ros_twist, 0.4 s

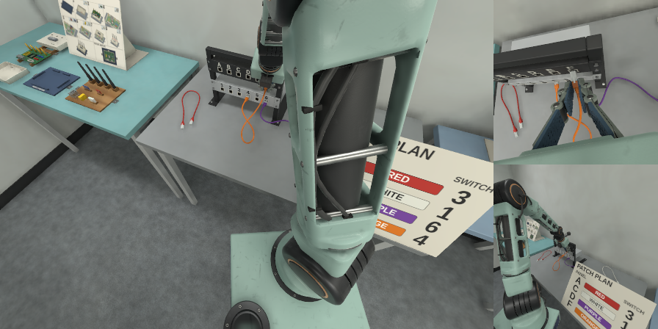R 587 29 193, 55 -6 -83, -27 -96 -10, 12. Base. Camera -11 131 642, 53 -3 -85, -6 -100 0

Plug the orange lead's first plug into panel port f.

twist: {linear: {x: 0.001, y: -0.004, z: -0.001}, angular: {x: 0.02, y: 0.04, z: -0.03}}
gripper: {position: 0.000}
cmd_vel: {linear: {x: 0.000, y: 0.000}, angular: {z: 0.000}}
